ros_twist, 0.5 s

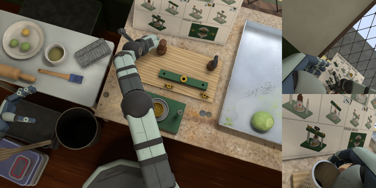R 675 -367 65, 33 4 -94, 12 -99 0, 44, tips 12 9 105, 20 66 105, 5 66 106, -8 34 48. L 482 60 349, -13 -99 5, -98 14 12, 81, tips 13 10 103, 18 -89 104, 3 -89 105, -11 -90 102. Base. Camera 249 -194 1093, 21 -7 -98, -32 -95 0

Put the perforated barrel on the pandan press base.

right_twist: {linear: {x: -0.007, y: 0.000, z: 0.057}, angular: {x: 0.00, y: 0.00, z: -0.02}}
right_gripper: {position: 0.029}
right_thumb: {thumb_x: 0.001, thumb_y: 0.001, thumb_z: -0.002}
right_index: {index_x: 0.000, index_y: 0.000, index_z: 0.000}
right_middle: {middle_x: 0.000, middle_y: 0.000, middle_z: 0.000}
right_ring: {ring_x: 0.000, ring_y: 0.002, ring_z: -0.002}
left_twist: {linear: {x: 0.000, y: 0.000, z: 0.000}, angular: {x: 0.00, y: 0.00, z: 0.00}}
left_gripper: {position: 0.081}
left_thumb: {thumb_x: 0.000, thumb_y: 0.000, thumb_z: 0.000}
left_index: {index_x: 0.000, index_y: 0.000, index_z: 0.000}
left_middle: {middle_x: 0.000, middle_y: 0.000, middle_z: 0.000}
left_ring: {ring_x: 0.000, ring_y: 0.000, ring_z: 0.000}
cmd_vel: {linear: {x: 0.000, y: 0.000}, angular: {z: 0.000}}
